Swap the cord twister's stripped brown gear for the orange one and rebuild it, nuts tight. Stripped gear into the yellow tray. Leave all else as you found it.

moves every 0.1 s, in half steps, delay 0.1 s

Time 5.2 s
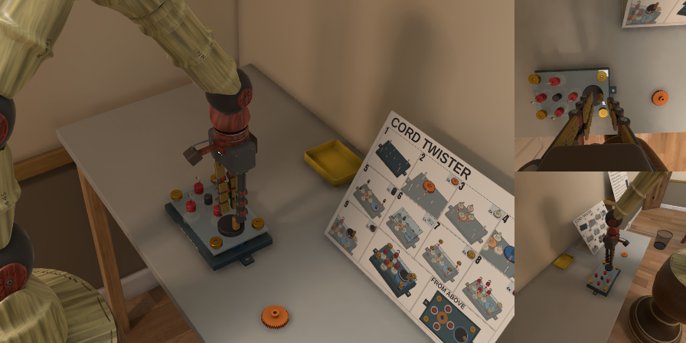C539 R486732494500600500554500416030e441581444

R497534496
R500522498
hold
R499500496
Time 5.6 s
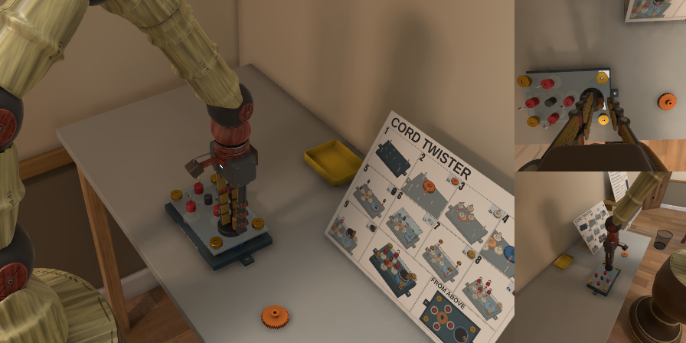C539 R486740494500600500554500416030e444585448

hold
R500498498500500500470
hold
hold
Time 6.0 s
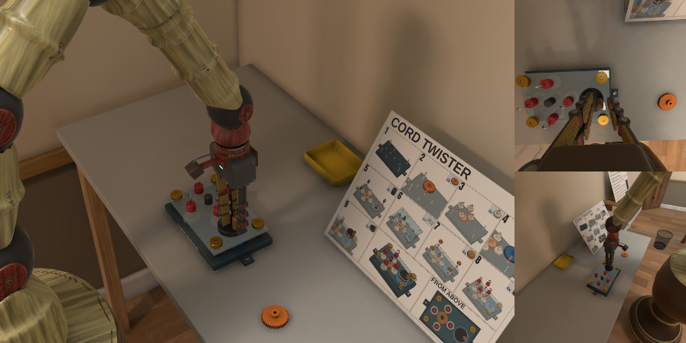C539 R486740494500600500554500416030e444585448

hold
hold
R497496496
hold
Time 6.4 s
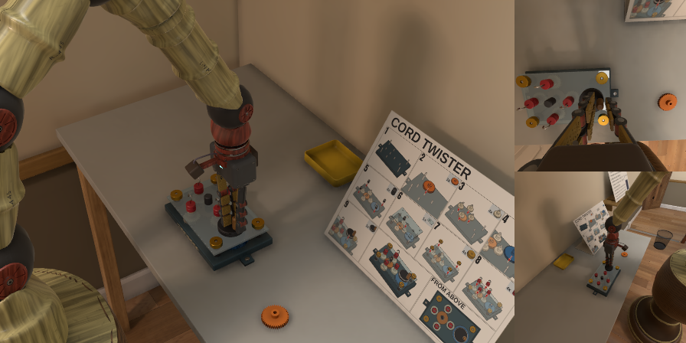C539 R486740494500600500554500416018e444585448

hold
R500496498
hold
hold
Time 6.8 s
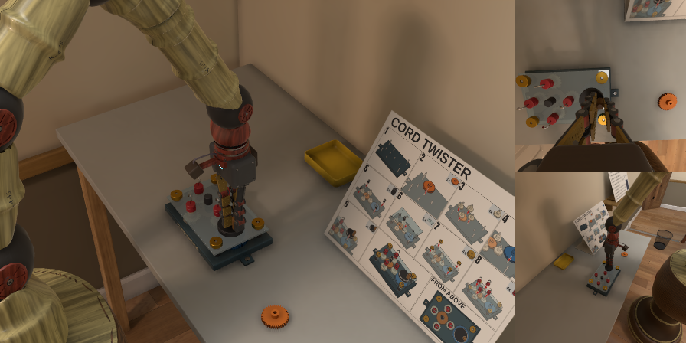C539 R486740494500600500554500416013e444585448

hold
R500488498
R500476498
R499464496
R499458496
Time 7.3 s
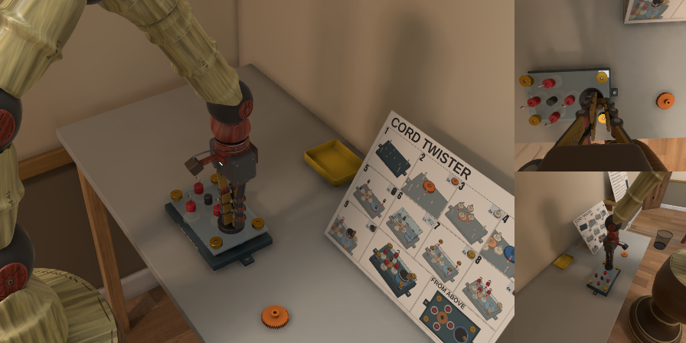C539 R486737494500600500554500416013e443584447

R499454492
R500460486
R502480469
R505496451
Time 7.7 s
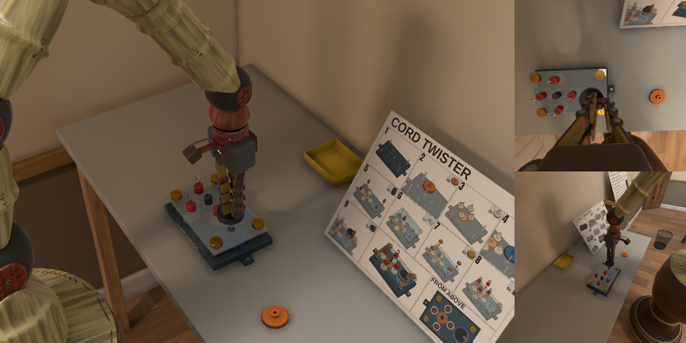C539 R486729492501600500554500416013e440580442

R508514426
R510522414
R508528410
R507532420
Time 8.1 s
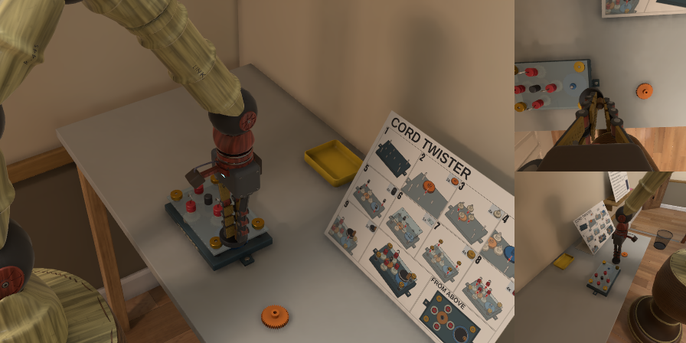C539 R488733477500600501554501416013e441578436

R506538443
R503544467
R500548486
R499548496
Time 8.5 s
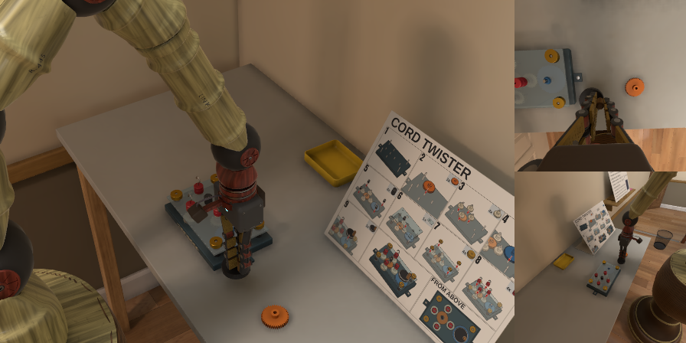C539 R489742466500600500554500416013e446581434

R498540498
R500526498
R499514496
R499508496
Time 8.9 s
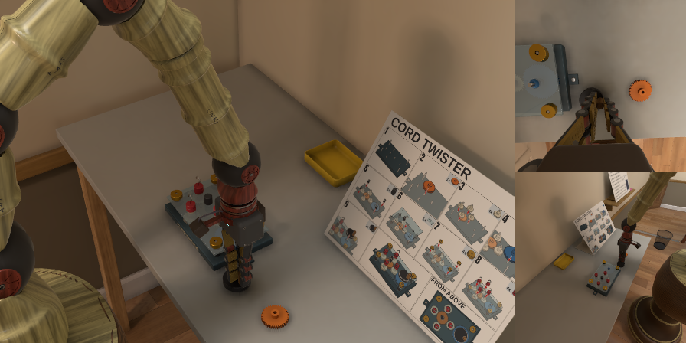C539 R489750466500600500554500416013e451586438

R500504498
hold
hold
R500498498500500500517
hold
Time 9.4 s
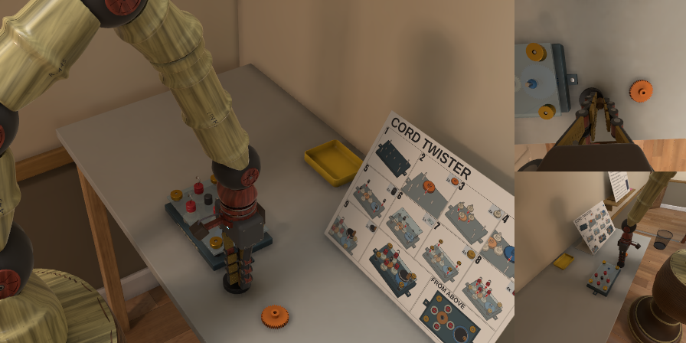C539 R489751466500600500554500416013e452587439

hold
hold
hold
hold
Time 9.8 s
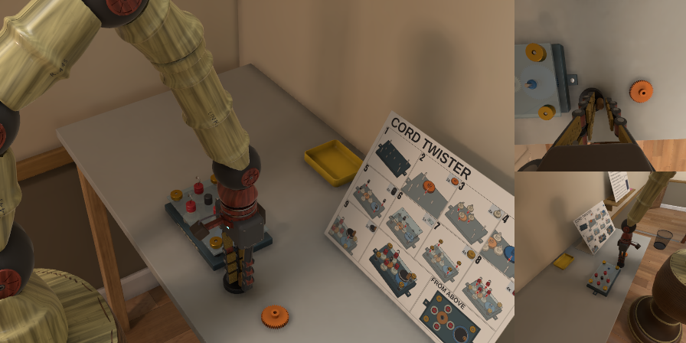C539 R489751466500600500554500416025e452587439

hold
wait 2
R498488498
R498476498
R498462498
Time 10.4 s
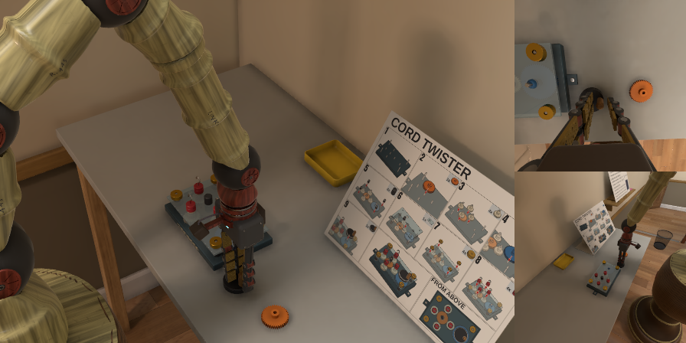C539 R489751466500600500554500416030e451587439

R497452505500500500503
R491450523
R486454544
R479462568
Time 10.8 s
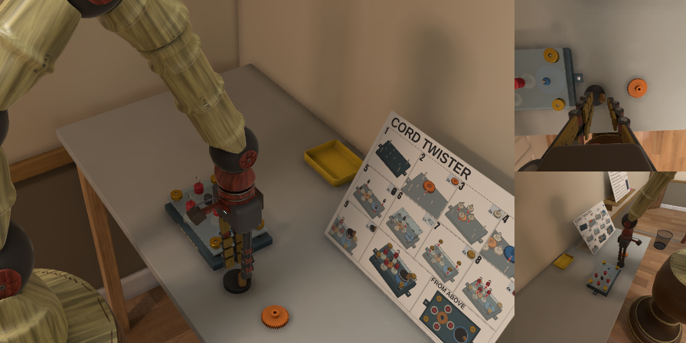C539 R488742469500600500554500416031e446582436

R473466583
R470468591
R470468589502500502500
R472468589
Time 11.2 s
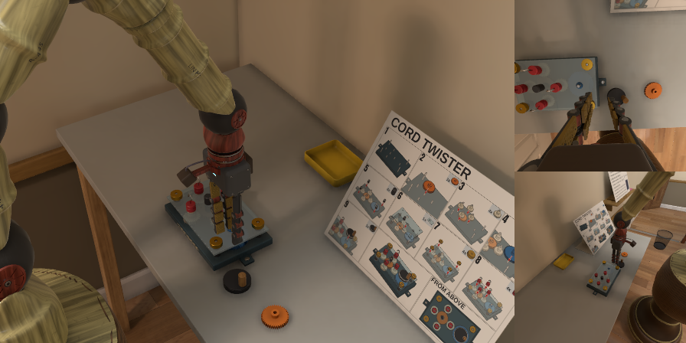C539 R483735486501600499554499416033e440580441

R473470583
R476478570
R482488555
R489502534
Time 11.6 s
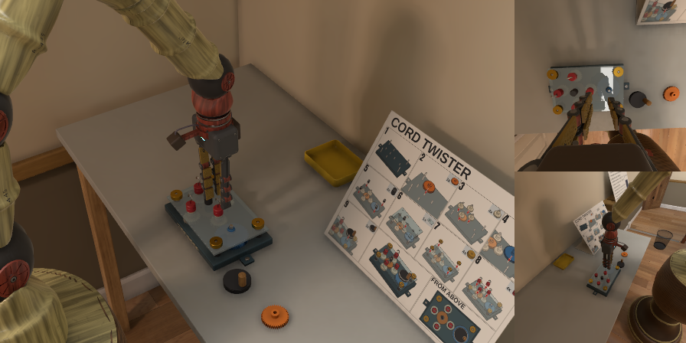C539 R478729504501600499554499416033e436581448

R494516515
R499528504
R500538498
R499544496
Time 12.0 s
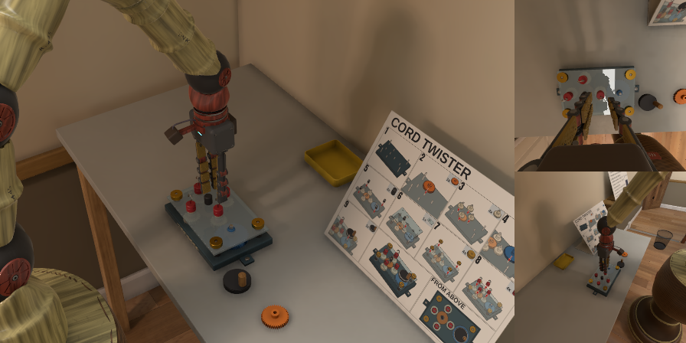C539 R476733509500600499554499416033e437583452

R499542496
R500532498
R500520498
R497508496
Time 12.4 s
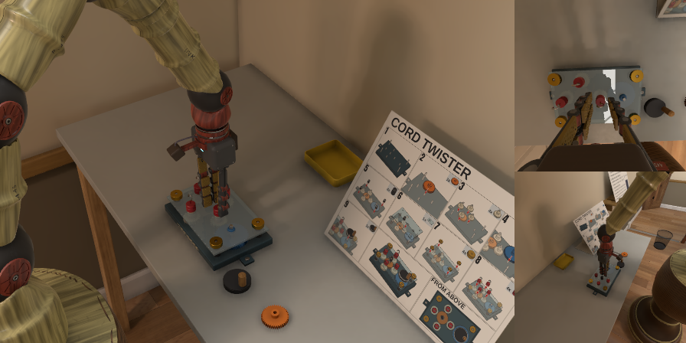C539 R476742509500600500554500416033e440588457

R497500496
R500496498
R500496498500500500467
hold
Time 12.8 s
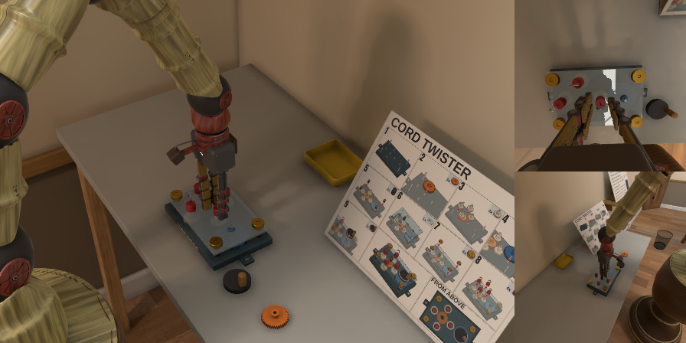C539 R476743509500600500554500416033e441589457

hold
hold
hold
hold
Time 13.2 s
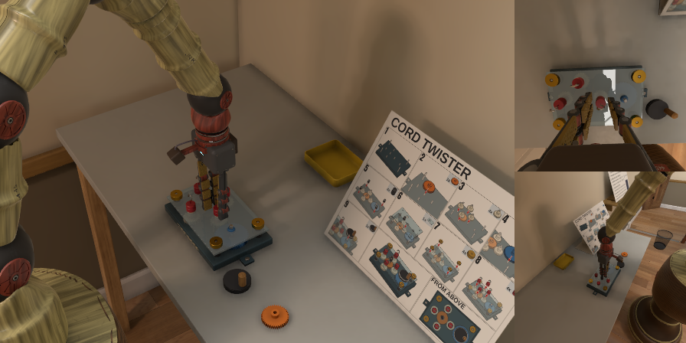C539 R476743509500600500554500416031e441589457

hold
hold
hold
hold
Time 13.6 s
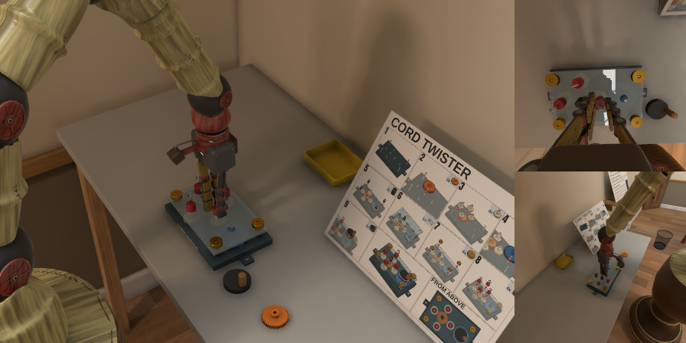C539 R476743509500600500554500416020e441589457

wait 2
R500488498
R500478498
R500464498
R500456498
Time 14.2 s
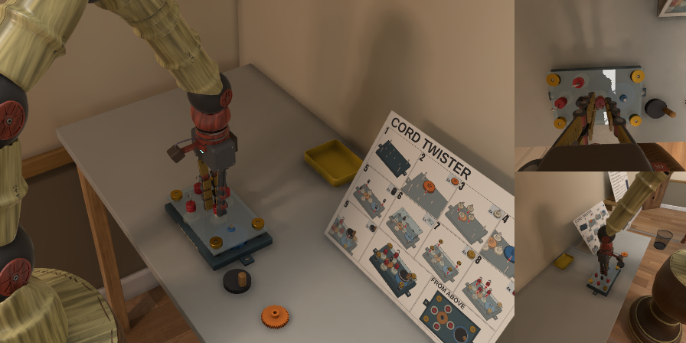C539 R476742509500600500554500416019e440588456

R500448498
R497450494
R493458493
R486470488
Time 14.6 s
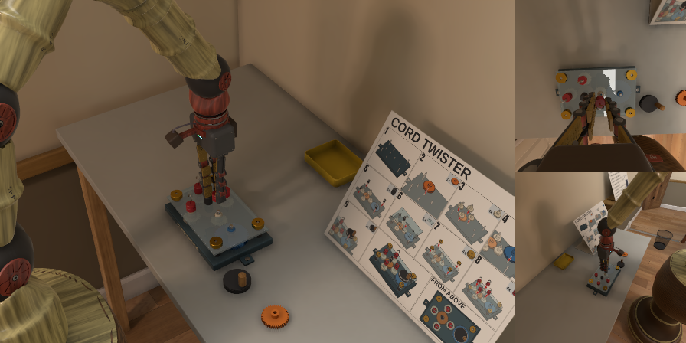C539 R476732509500600500554500416019e437583452

R473490480
R455508470
R440524458
R431532451
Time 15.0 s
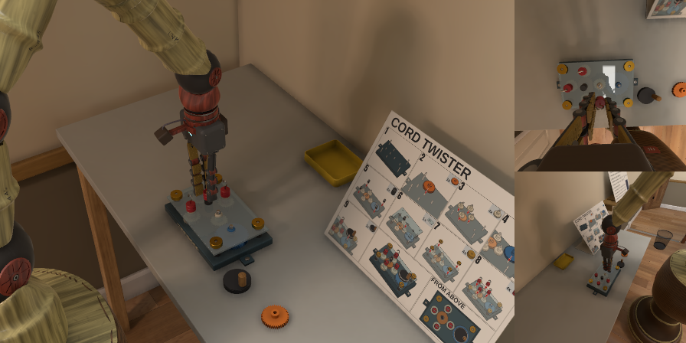C539 R471730505500600500554500416019e433580448

R432538451
R442542458
R462544473
R482548486
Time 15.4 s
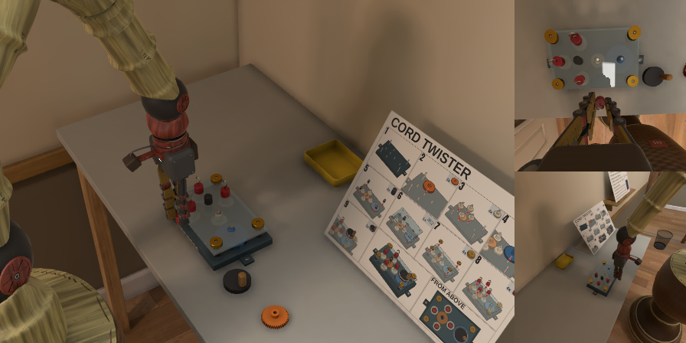C539 R457738496501600500554499416019e429580447

R495552495
R497552496
R497540496
R497524496502500500500
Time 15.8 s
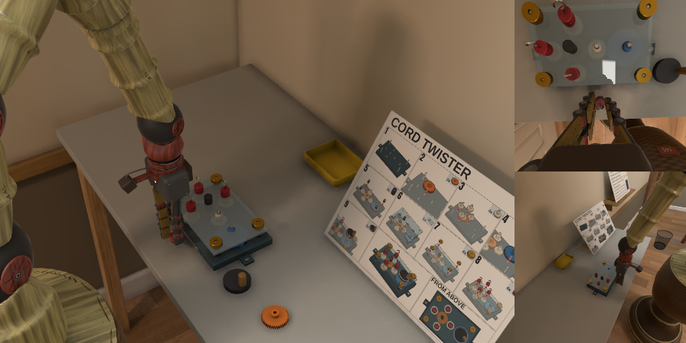C539 R455750494500600499554499416019e432586454

R499514496
R500510498
hold
R500500498
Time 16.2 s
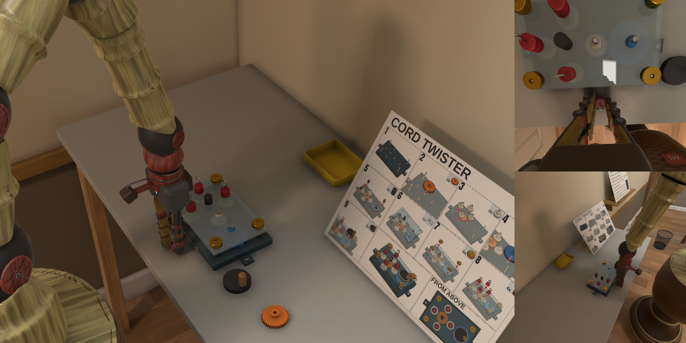C539 R454755494500600500554500416019e434589457

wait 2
R500498498500500500513
hold
R500496498
hold
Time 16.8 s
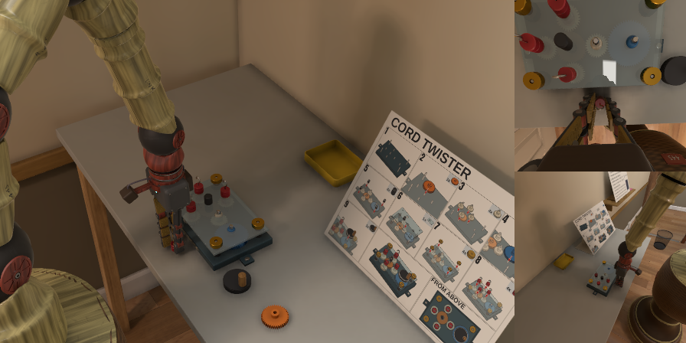C539 R454755494500600500554500416019e434589457

hold
hold
hold
hold
hold
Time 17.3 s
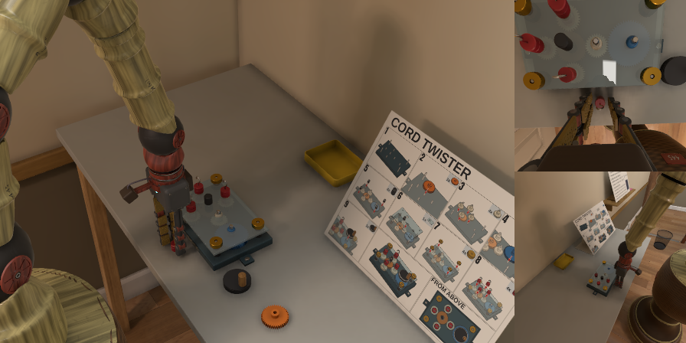C539 R454754494500600500554500416032e434589457

R500488498
R500474498
R499454496
R499436496
R497420496
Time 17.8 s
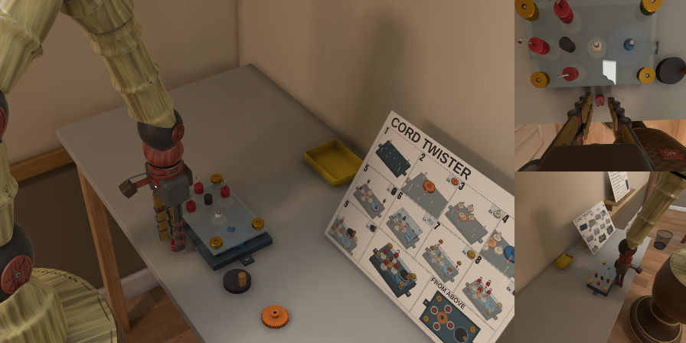C539 R455750494500600500554500416032e432586453

R500416500
R503430508500500500500
R508452517
R515472532
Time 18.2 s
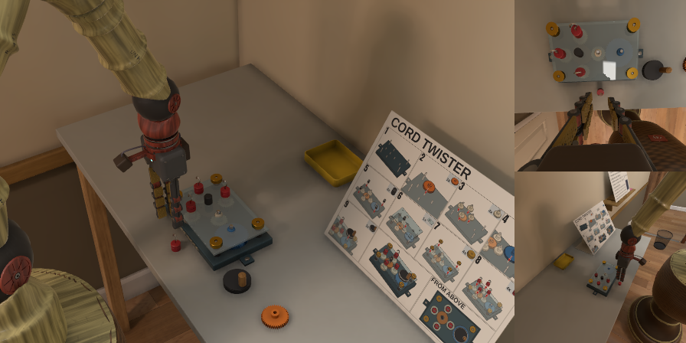C539 R455734495500600501554500416032e426577443

R519486546
R522492557
R525492559
R519498546
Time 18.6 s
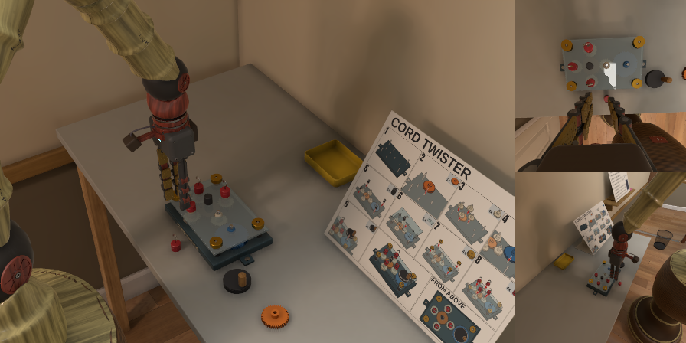C539 R459730505500600500554500416032e427578447

R512508527
R503520510
R500532500
R500540498
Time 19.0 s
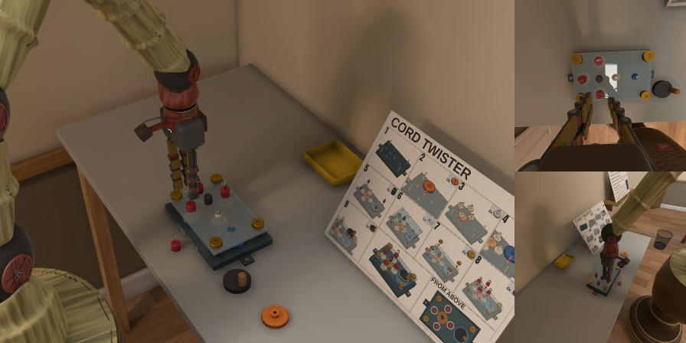C539 R462733512500600500554500416032e430582453

R500544498
R500534498
R497522496
R500508498
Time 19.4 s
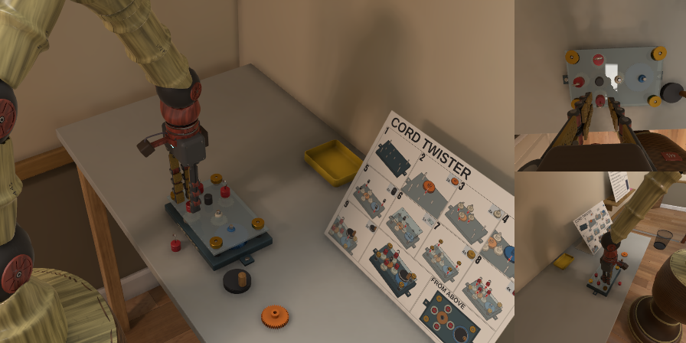C539 R462742512500600500554500416032e433587458

hold
R499498496
R497498496500500500468
hold
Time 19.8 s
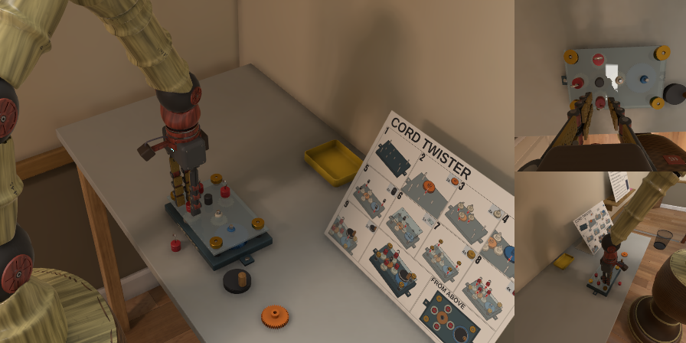C539 R462743512500600500554500416032e433587459

R500496498
hold
hold
hold
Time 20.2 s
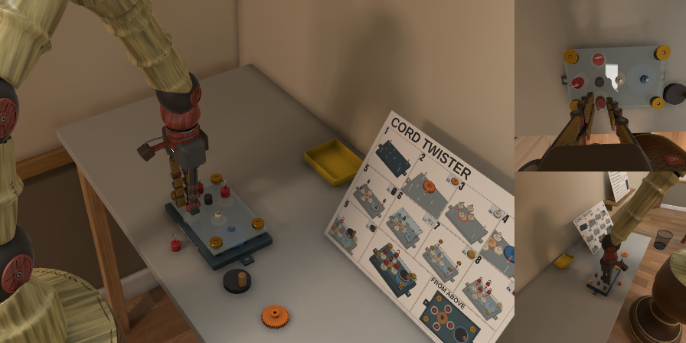C539 R462743512500600500554500416021e433587459

hold
hold
hold
hold
R500488498
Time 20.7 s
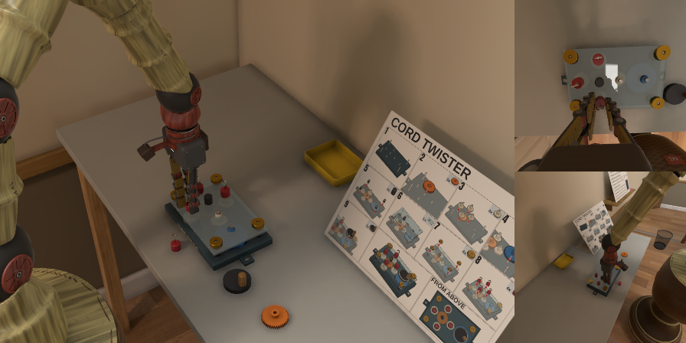C539 R462743512500600500554500416019e433587459

R499476496
R499464496
R497458496
R496460499
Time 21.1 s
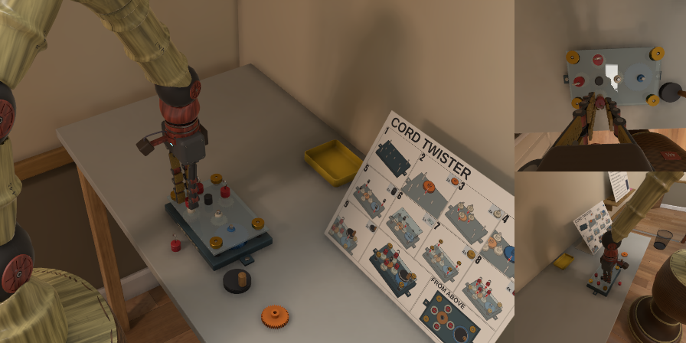C539 R462739512500600500554500416019e432585456

R491470495
R479490491
R464512487
R449530481
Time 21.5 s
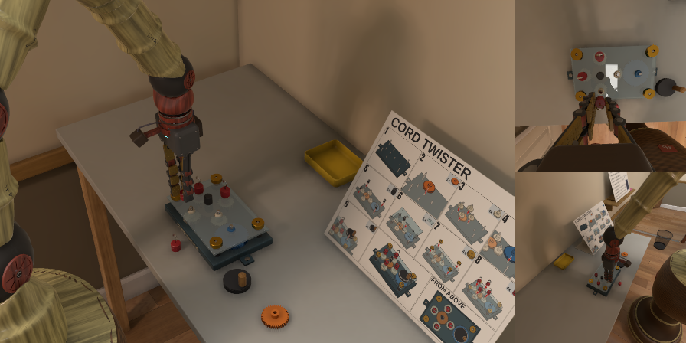C539 R458735511500600500554500416019e429582453

R440538478
R449540479
R464540485
R483544492
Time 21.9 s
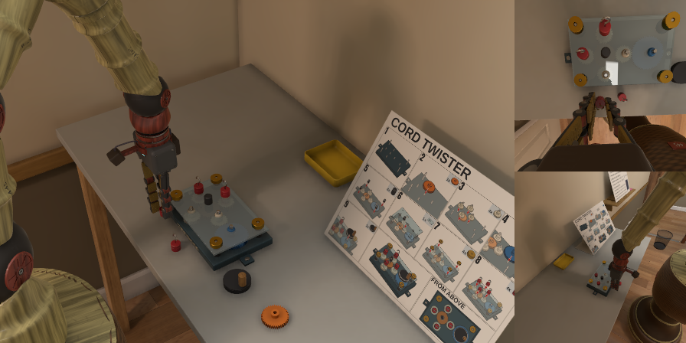C539 R448743507501600500554499416019e426584455

R495546497
R500536498
R500524498
R499514496
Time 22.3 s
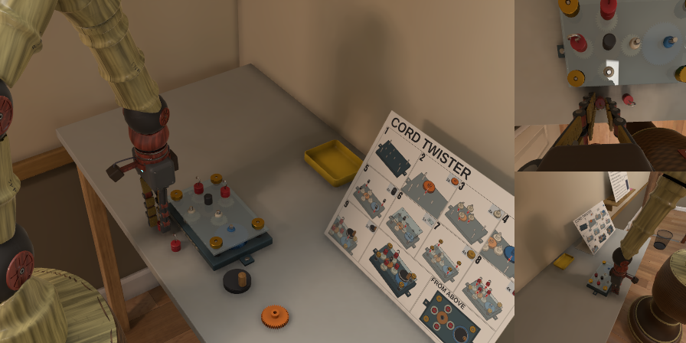C539 R446753507500600500554500416019e428590461

R499508496
R500502498
hold
hold
R500498498500500500513
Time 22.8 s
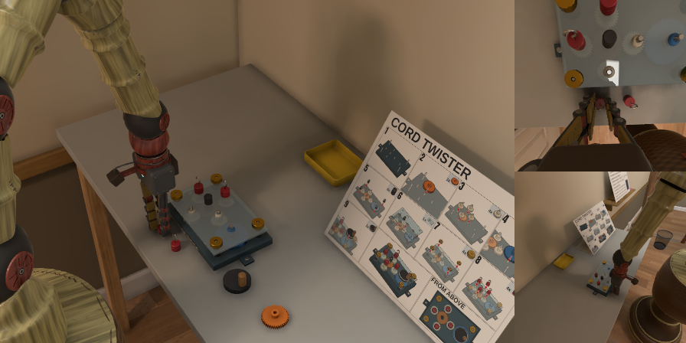C539 R446755507500600500554500416019e428591463

hold
hold
hold
hold
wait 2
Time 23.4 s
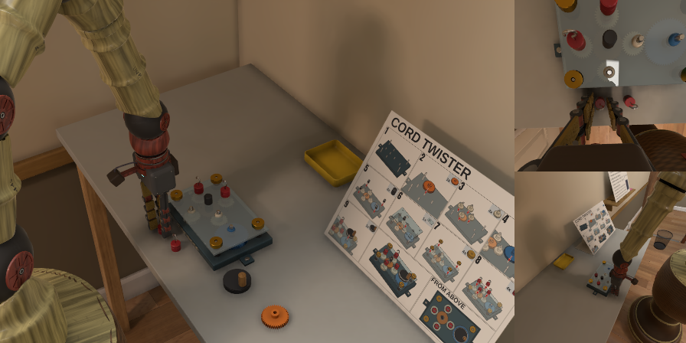C539 R446755507500600500554500416030e428591463

hold
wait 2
R498486498
R498472498
R500450498502500500500
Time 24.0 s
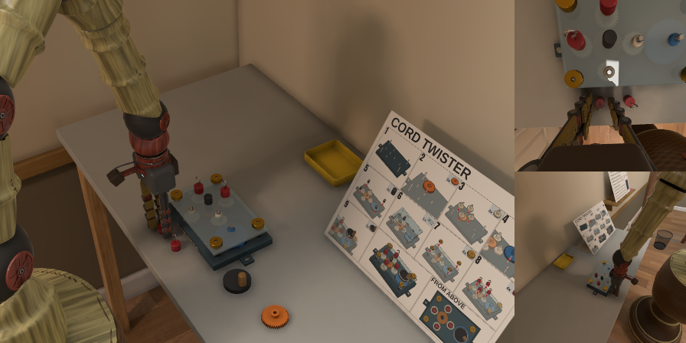C539 R446754507500600500554500416032e428591463

R499434496
R499424496
R502428498
R515438506
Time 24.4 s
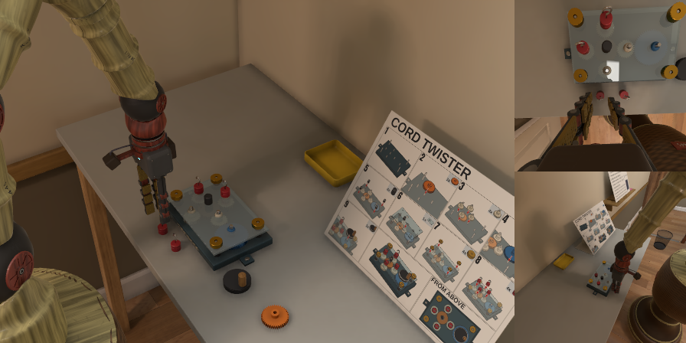C539 R446742507500600501554500416032e425583454

R532454514
R558466528
R578476537
R591480544
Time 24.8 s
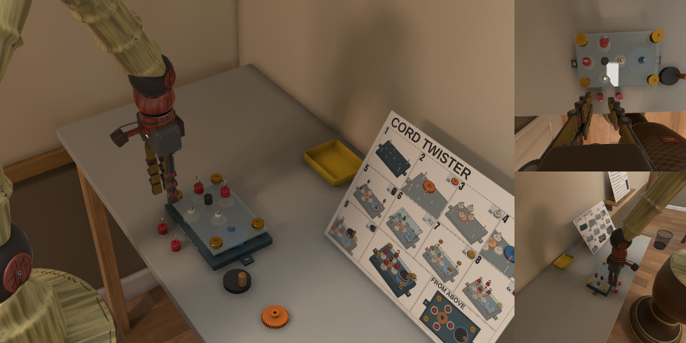C539 R453732510500600501554500416032e426580450

R593482543
R584484539
R569492531
R547502522
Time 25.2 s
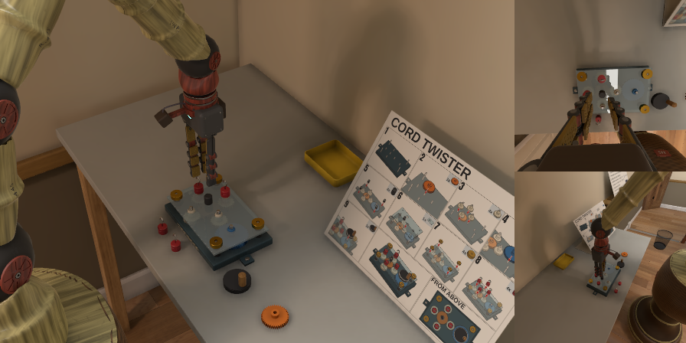C539 R472729520499600500554501416032e435584456

R526512511
R510526503
R502538500
R500546498
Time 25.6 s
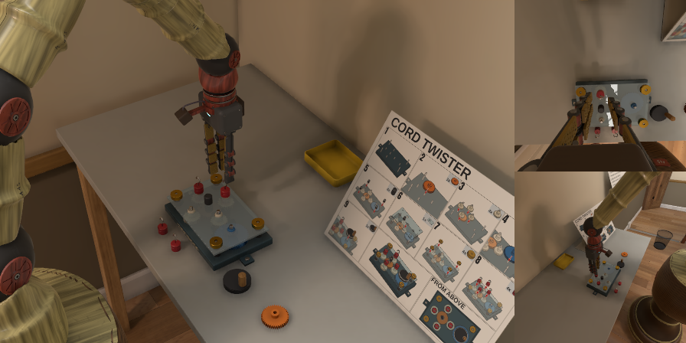C539 R480732523500600500554500416032e440588460

R500544498
R499536496
R497524496
R497510496
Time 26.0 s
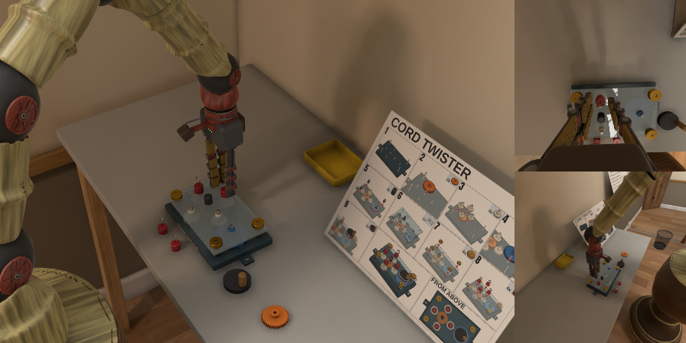C539 R480742524500600500554500416032e442593464

hold
hold
R500496498500500500468
hold
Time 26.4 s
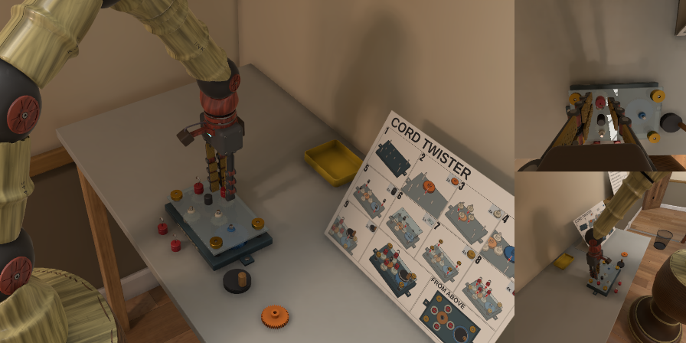C539 R480743523500600500554500416032e443594465

hold
hold
hold
hold
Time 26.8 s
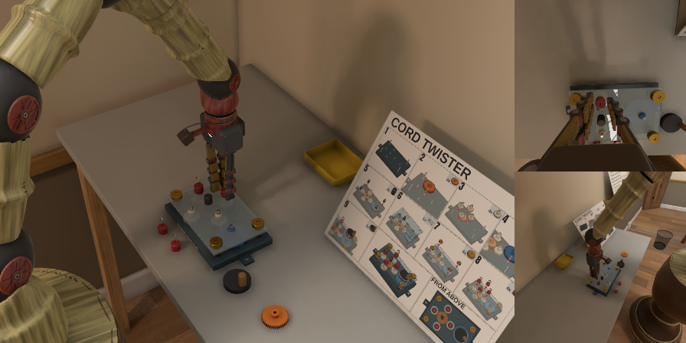C539 R480743524500600500554500416024e443594465

hold
hold
hold
hold
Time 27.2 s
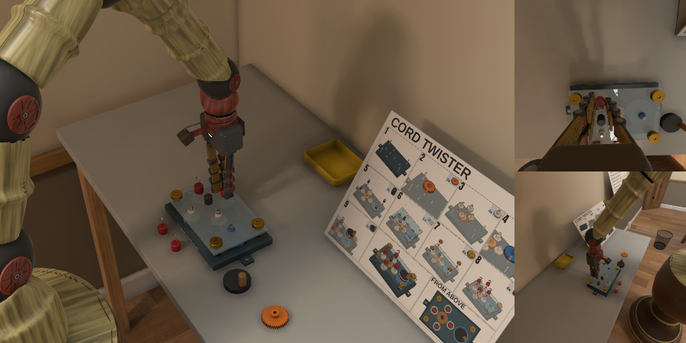C539 R480743524500600500554500416019e443594465

R499486496
R499474496
R500460498
R497454496
R498444498
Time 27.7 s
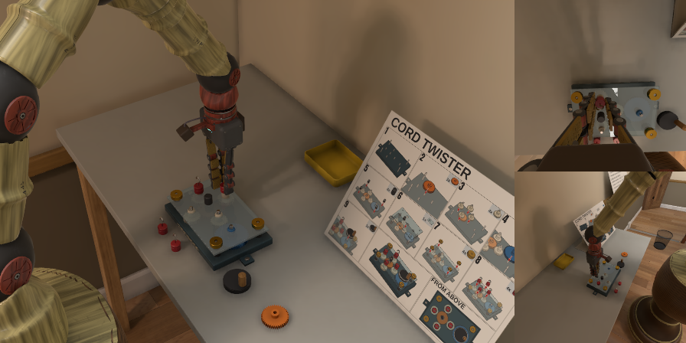C539 R480739523500600500554500416019e441592463

R498446498
R493458507
R485478520
R471506538
